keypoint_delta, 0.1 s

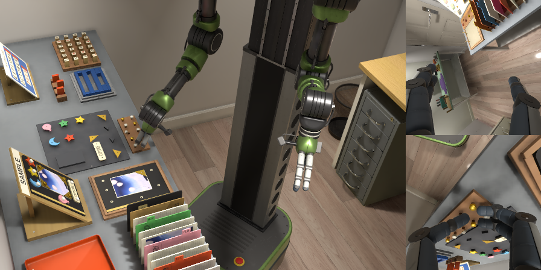R -121 1411 1480, -28 95 11, -32 2 -95, 11, tips 0 -15 129, 12 14 130, -12 14 130. L 352 1094 997, -16 65 -74, 13 76 64, 126, tips 0 75 145, 12 -74 147, -12 -74 147. Base. Camera 1434, 5 68 73, 100 -8 0

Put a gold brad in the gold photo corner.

R500509498502501504499501496t500500500i500499500m500500500 B500500500
